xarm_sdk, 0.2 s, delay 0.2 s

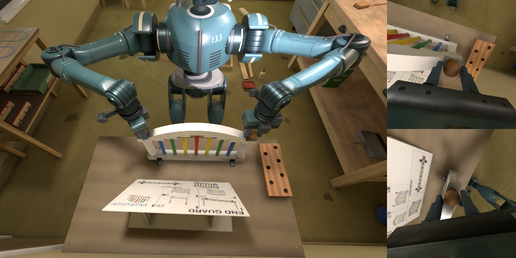R 419 -209 248, 0 0 -100, -84 -54 0, 41. L 419 201 247, 1 0 -100, -4 100 0, 41. Base. Camera 726 -16 807, -50 0 -87, -2 100 1
right.set_servo_cartesian([418.7, -209.1, 247.9, 179.9, 0.1, -57.2])
right.set_gripper_position(315)
left.set_servo_cartesian([418.6, 200.8, 247.0, 179.8, 0.7, -177.9])
left.set_gripper_position(320)
base.move(0.0, 0.0, 0.0)

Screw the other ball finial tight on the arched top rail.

right.set_servo_cartesian([418.7, -209.1, 247.9, 179.9, 0.1, -7.8])
left.set_servo_cartesian([418.5, 200.8, 247.0, 180.5, 0.6, -128.8])
base.move(-0.1, 0.0, 0.0)
